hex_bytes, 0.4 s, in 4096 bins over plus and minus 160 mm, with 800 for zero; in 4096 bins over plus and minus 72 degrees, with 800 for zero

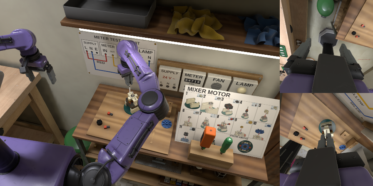R -54 759 757, 0 100 0, 85 0 53, 8. L -438 653 670, 0 100 0, 99 0 -16, 94. Base. Camera 947, 0 74 67, 100 0 0

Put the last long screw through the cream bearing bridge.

7ED7E280E800800800FFC800800800800800800000800800800
